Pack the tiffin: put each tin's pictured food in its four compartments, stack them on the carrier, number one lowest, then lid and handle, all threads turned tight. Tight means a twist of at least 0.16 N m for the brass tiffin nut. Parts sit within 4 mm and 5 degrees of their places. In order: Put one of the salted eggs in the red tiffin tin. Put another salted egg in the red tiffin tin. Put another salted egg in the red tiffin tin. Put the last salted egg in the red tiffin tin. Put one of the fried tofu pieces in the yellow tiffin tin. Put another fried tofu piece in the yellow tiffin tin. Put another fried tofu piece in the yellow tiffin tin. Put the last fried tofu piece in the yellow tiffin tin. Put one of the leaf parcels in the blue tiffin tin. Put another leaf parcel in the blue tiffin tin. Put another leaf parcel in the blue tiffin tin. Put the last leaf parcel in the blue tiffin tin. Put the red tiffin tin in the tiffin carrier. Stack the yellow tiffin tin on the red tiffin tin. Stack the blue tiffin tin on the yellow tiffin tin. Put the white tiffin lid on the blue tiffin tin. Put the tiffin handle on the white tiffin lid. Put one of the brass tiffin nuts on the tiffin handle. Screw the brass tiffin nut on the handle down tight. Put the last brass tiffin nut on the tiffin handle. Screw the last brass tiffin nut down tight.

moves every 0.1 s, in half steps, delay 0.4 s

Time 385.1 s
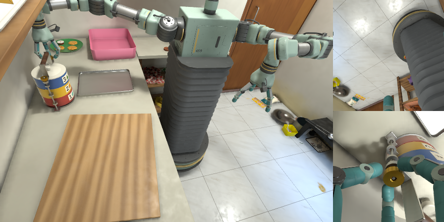C544 R360629474500600500571500430030t500482643i522509645m477513646e422568509 L610622411500600500402500482142t500582647i571459647m429459647e672568443

hold
hold
R501496501500502500500t500503500i497499500m503498500
R503496503500504500500t500504500i496499500m504498500
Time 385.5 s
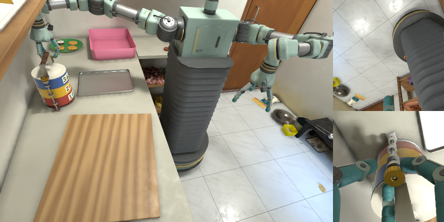C544 R360628474500600500583500444036t500475646i523513646m477513646e422567508 L610622411500600500402500482142t500582647i571459647m429459647e673568443

R503496503500508500500t500504500i496498500m504498500
R504498504500518500500t500504500i496498500m504498500
R506498506500556500500t500501500i499499500m502499500e498510504
R508498509500598500500t500503498i494497497m507496497e498512510
R510496507500626500500t500507496i488494494m513493493e500512511
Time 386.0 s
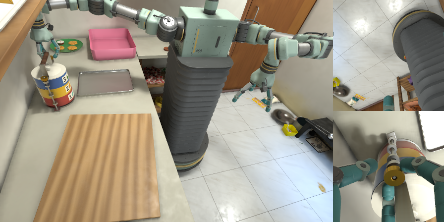C544 R360628474500600500582500443031t500477646i521512646m479512646e422567508 L610622411500600500402500482142t500582647i571459647m429459647e673568443

R511496509500636500500t500510495i484493492m517491491
R511496506500638500500
R511496506500630500500
R510494504500590500500t500502499
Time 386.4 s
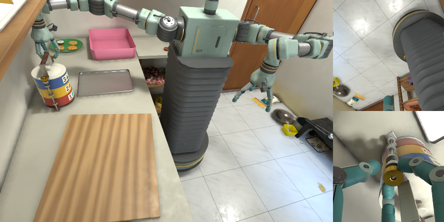C544 R361628474500600500553500415027t500480645i520509646m480511647e422569510 L610622411500600500402500482142t500582647i571459647m429459647e673568443

R507494504500544500500
hold
hold
hold
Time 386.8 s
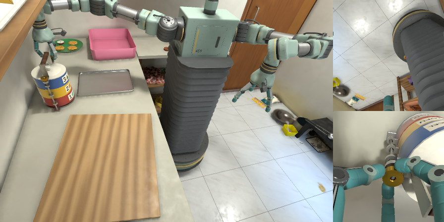C544 R362629474500600500474500403021t500487642i519507645m481510646e422569513 L610622411500600500402500482142t500582647i571459647m429459647e673568443

R503494506500484500500t500501500i492498497m508496497
R501494507500466500500t500499500i500499500m501500500
R498494507500430500500i501501500m499501500e497502491
R494496506500398500500t500497500i503501500m498502500
